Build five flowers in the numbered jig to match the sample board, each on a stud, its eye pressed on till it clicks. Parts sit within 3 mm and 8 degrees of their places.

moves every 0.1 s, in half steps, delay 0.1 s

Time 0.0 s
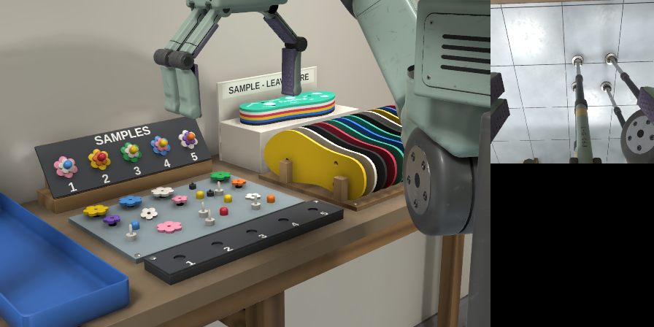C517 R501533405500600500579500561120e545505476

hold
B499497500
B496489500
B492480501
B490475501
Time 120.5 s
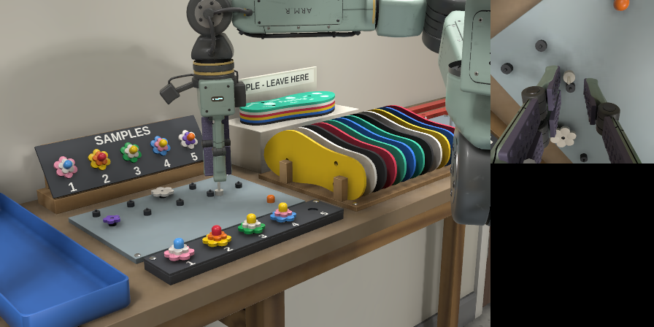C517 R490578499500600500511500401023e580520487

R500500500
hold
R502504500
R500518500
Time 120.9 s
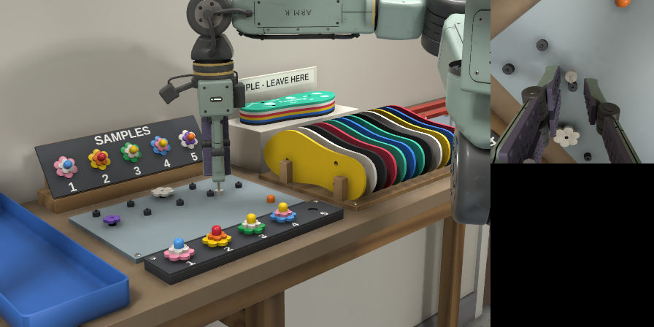C517 R490578499500600500511500401023e580521488

R500534498
R500534498
R500522500
R500510500
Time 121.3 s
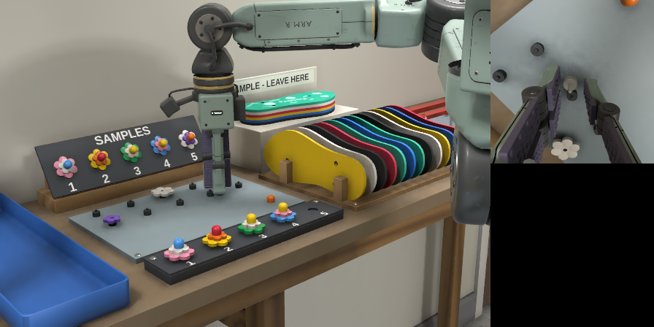C517 R490584499500600500511500401023e580523488

R500504500
hold
R500500500500500500485
hold
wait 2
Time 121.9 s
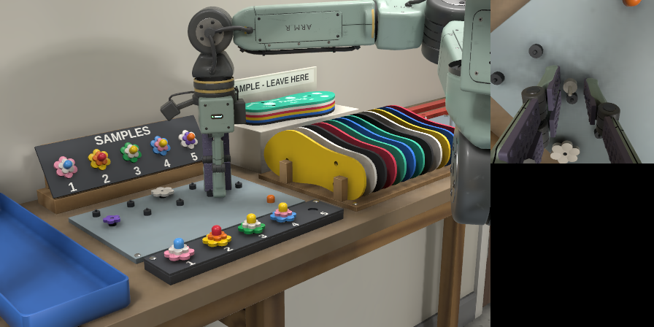C517 R490585499500600500511500401023e580524488

hold
hold
hold
hold
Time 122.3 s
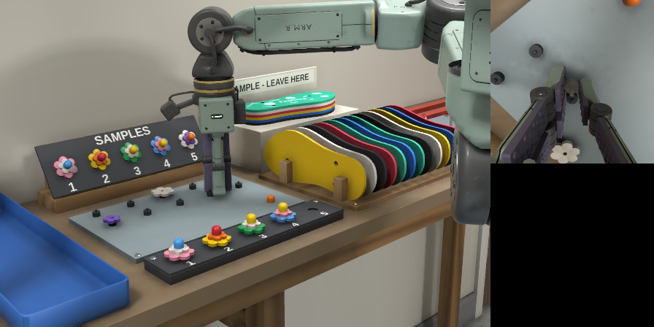C517 R490585499500600500511500401012e580524488

R500498500
R500486500500500500496
R502472500500498500500
R512468493500486500500
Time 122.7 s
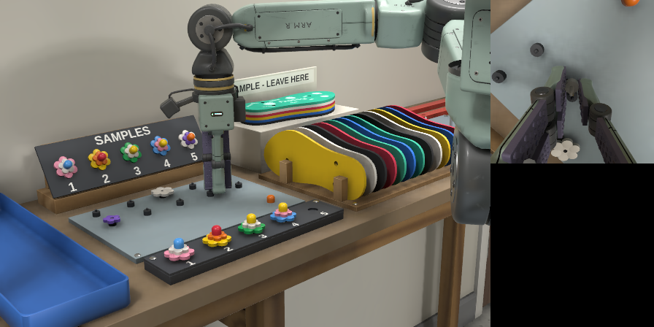C517 R490583499500600500511500401012e580523488

R525474484500472500500
R539482475500464500500
R546488471500460500500
R552492469500458498500
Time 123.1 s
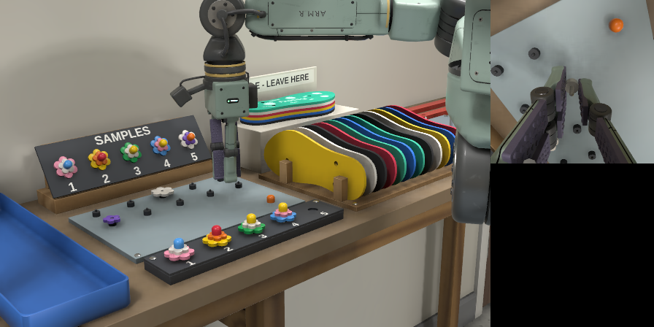C517 R496578495499600500530500405012e585522487

R552494469500460498500
R552496467498460498500
R552498467498460498500
R550498467498460498500
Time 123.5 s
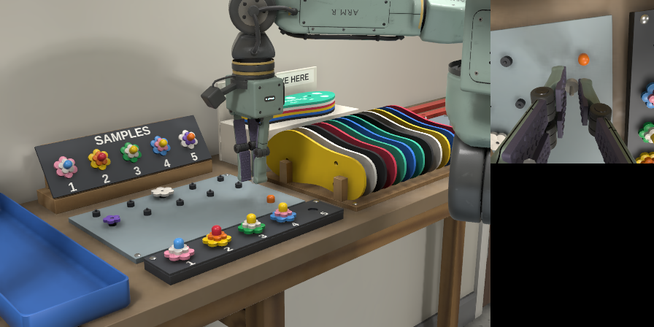C517 R507577489500600500557501418012e595523485

R552500469500458500500
R550500469500460500500
R552502469500460498500
R550504469498460498500
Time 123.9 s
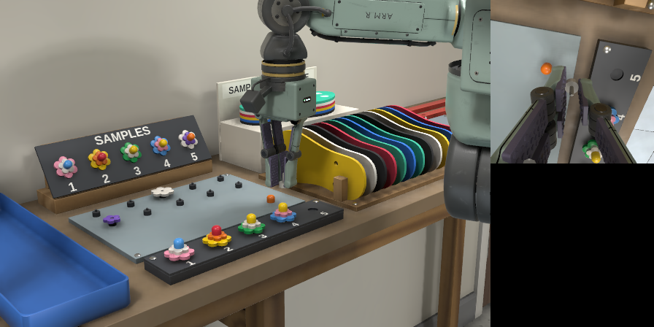C517 R517576482499600501578501438012e606526481

R544504471498462498500
R537506478498464498500
R527506484500470498500
R515504491500480500500
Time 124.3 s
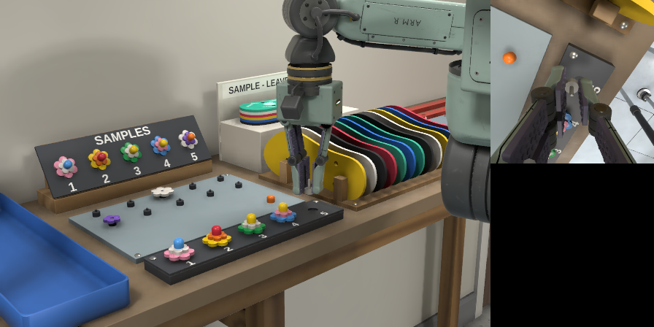C517 R526577477500600500592500460012e614531478

hold
hold
hold
R496514494
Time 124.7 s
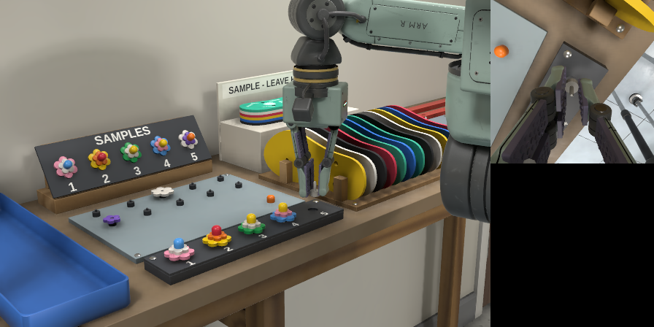C517 R527578476500600500594500466012e616533478

R495524488
R495526490
R498520496
R500514500
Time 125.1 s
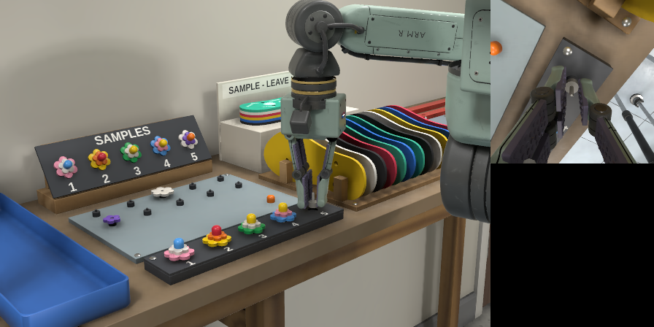C517 R526582474500600500594500466012e616534478

R500510500
hold
hold
hold
R500500500500500500510
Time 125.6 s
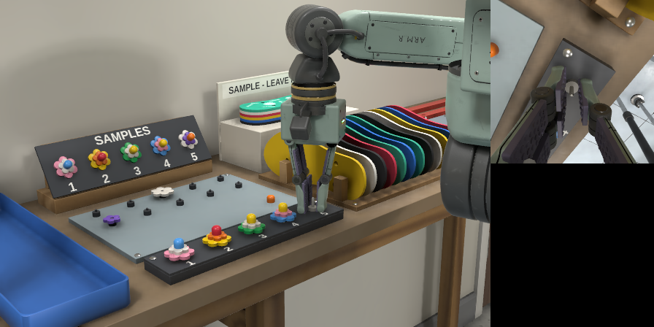C517 R526584474500600500594500466012e616535478

R500500500500500500509
hold
R502502500
R502494500
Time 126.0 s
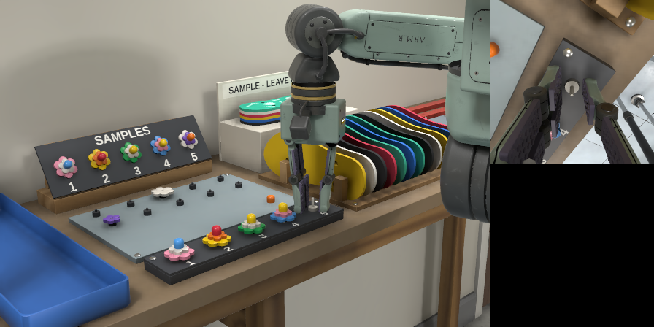C517 R526583474500600500594500466021e616535478

R500480500
R492460505500494500524
R479442509500484500500e470468508
R453436519500474500500e452438509
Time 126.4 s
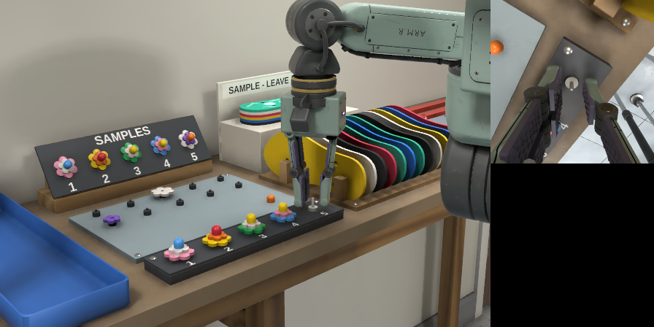C517 R526579475500600500594500467021e615533478

R426442531500468500500e427438519
R406458538500466500500
R395472543500466500500
R393486545500466500500
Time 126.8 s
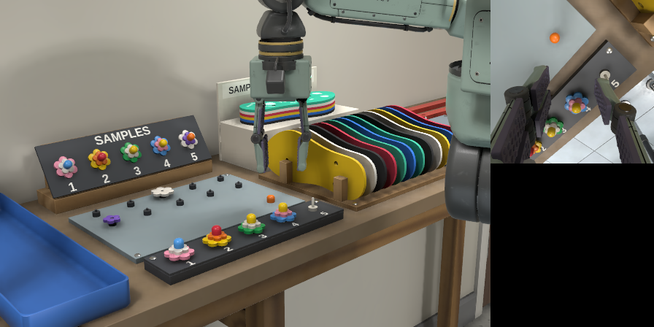C517 R513568480500600500599500487045e601523482

R393496545502464500500
R393506545502464502500
R393516545502464502500
R399528543502466502500
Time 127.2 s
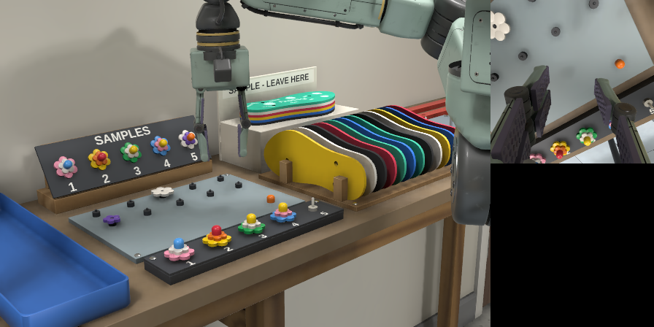C517 R491566489501600499599499512045e578524489

R406538538502468502500
R424542531502472502500
R445544524502478502500
R471536514502486502500
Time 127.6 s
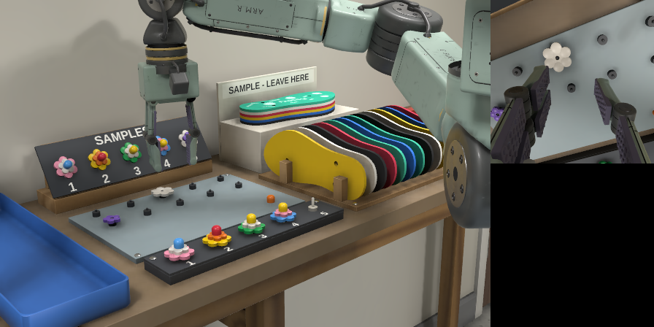C517 R471573497501600499594500535045e559529490

R488518507
hold
hold
hold
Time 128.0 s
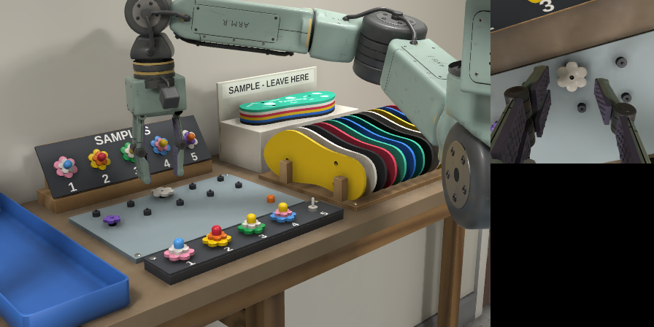C517 R467577499500600500591500540045e556531490

R502518500
R502536500
R500538500
R500522500
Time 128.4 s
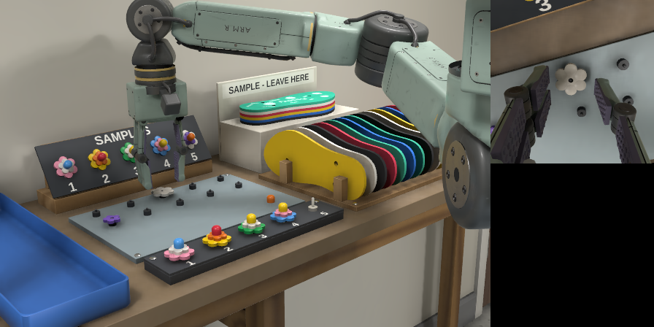C517 R468581499500600500592500540045e557533491

R500510498
R500504500
hold
R500500500500500500482
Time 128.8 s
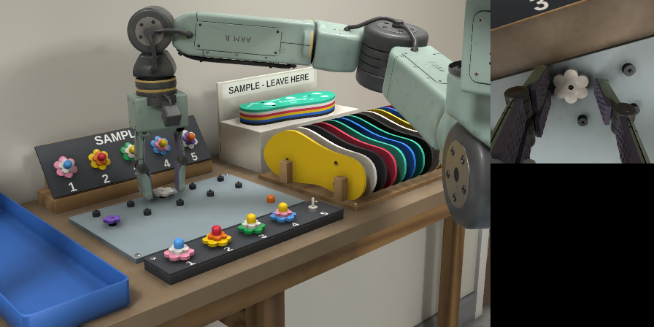C517 R468584499500600500592500540045e557534491

hold
hold
hold
hold
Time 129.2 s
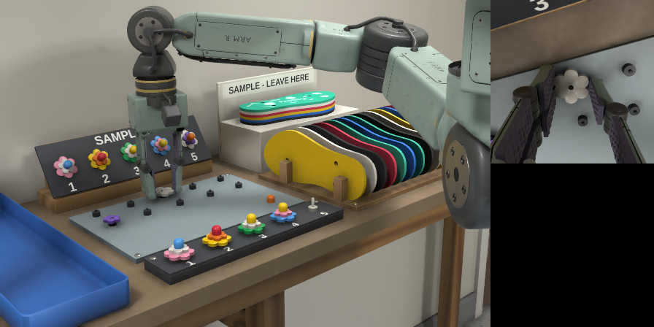C517 R468584499500600500592500540034e557534491

hold
R500496500
R500484500500500500492
R504472498500498500500
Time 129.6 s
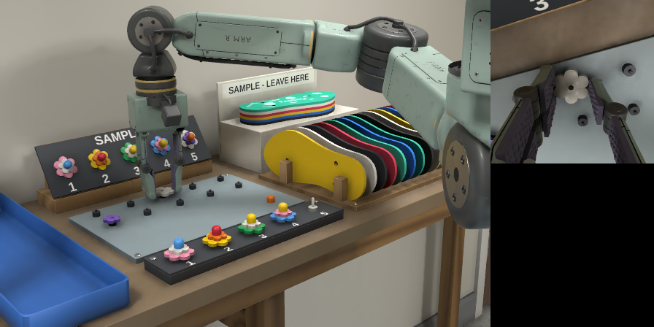C517 R468584499500600500592500540033e557534491

R527466490500494500500
R557466480500492500500
R584472471500488500500
R602482461498486498500
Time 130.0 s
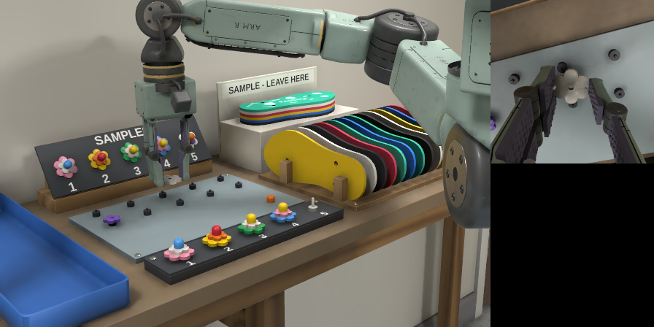C517 R473577497499600501590500543033e562531491

R610490459498484498500
R610494459498486498500e603500487
R610496459498486498500e609476473
R612498459498484498500e610476465
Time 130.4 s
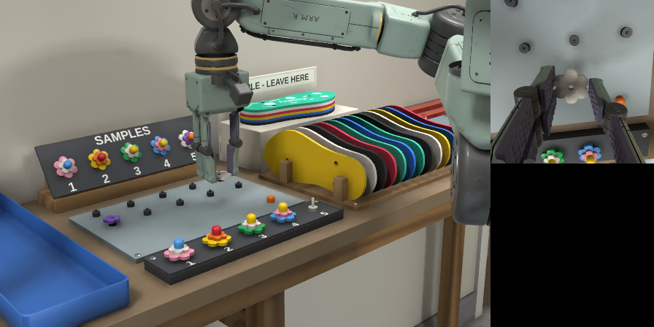C517 R494574489499600501585500552033e583531490

R606502461498484498500e604494463
R598506464498486498500
R578506471498490498500
R559506478498492498500
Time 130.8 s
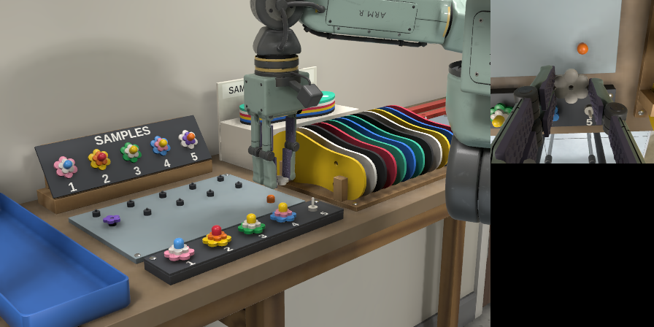C517 R516575481499600501579500561033e605529482

R531504488
hold
hold
hold
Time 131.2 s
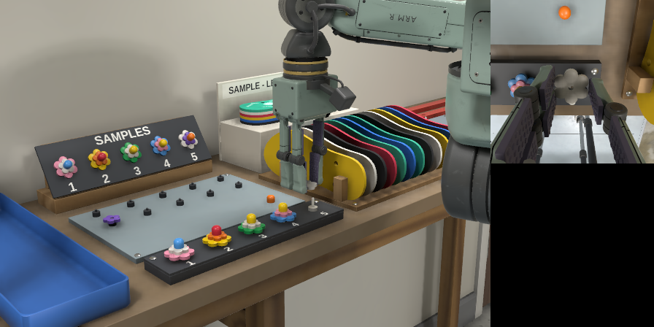C517 R524575478500600500577500564033e613531479

R508502494
R515506485
R517510483
R511512489
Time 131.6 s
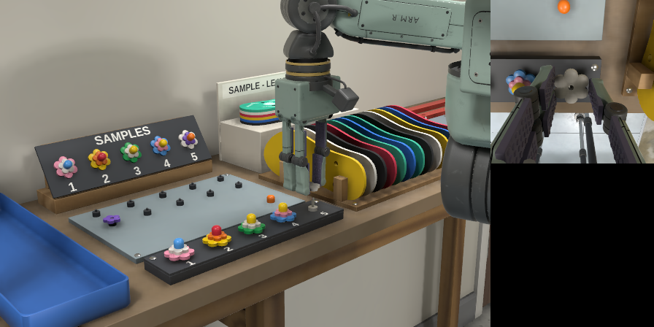C517 R525576476500600500577500564033e614531478

R506514496
R502516498
R500522500
R498526500
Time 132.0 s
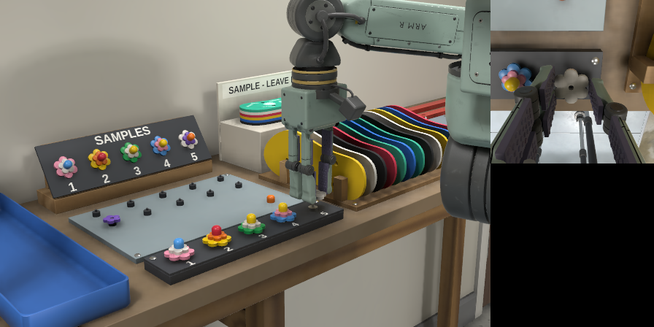C517 R527579475500600500577500564033e616533478

R500520500
hold
hold
hold
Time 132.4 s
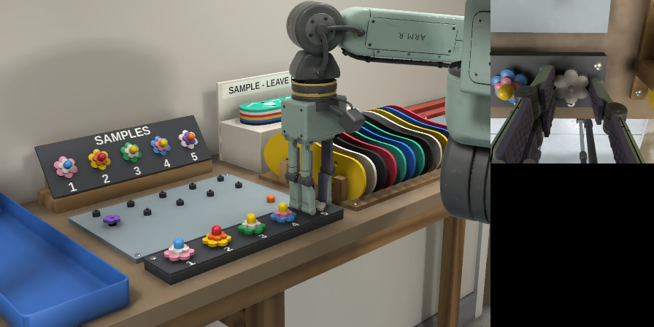C517 R527582475500600500577500564033e616535478

hold
R500500500500500500510
R500500500500500500508
hold
hold
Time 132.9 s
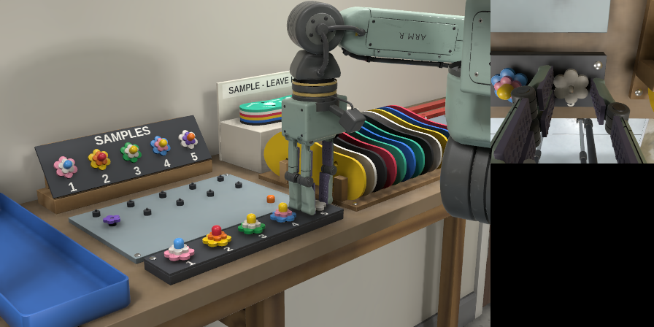C517 R527582475500600500577500564040e616535478

R498498500
R498486500
R496472500500500500492
R476464498500504500500
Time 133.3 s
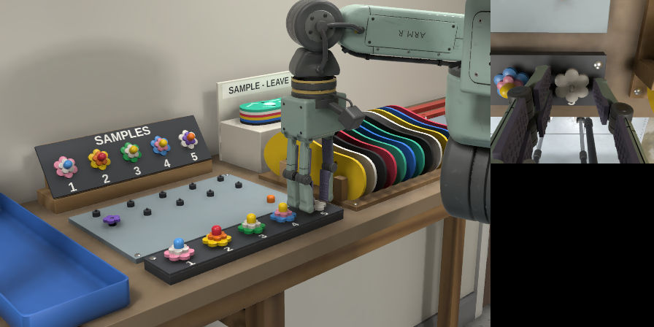C517 R526581475500600500577500564040e616534478

R448468495500508500500
R420476495500510500500
R403484494500512500500
R397490493500514500500
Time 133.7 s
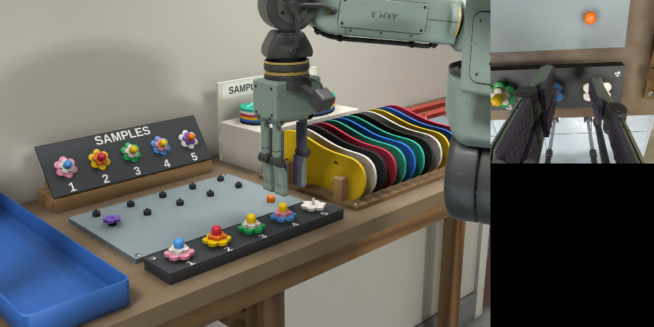C517 R514574474500600500580500560033e606528482

R395492493500514500500
R395496493502514502500
R393498491502514502500e398476510
R397500493500514502500e400480504
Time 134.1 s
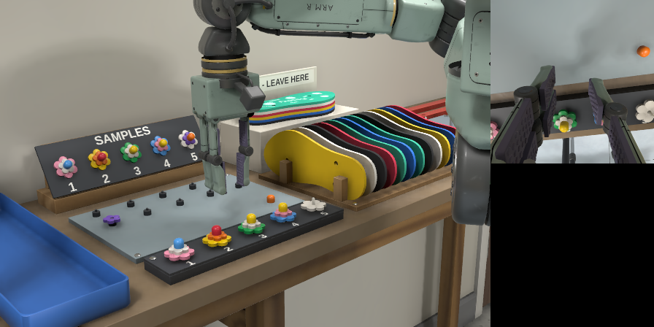C517 R493573472501600500586500551033e584523487

R395502493500514502500
R395506493500514502500
R397508493502514502500
R401510494502514502500
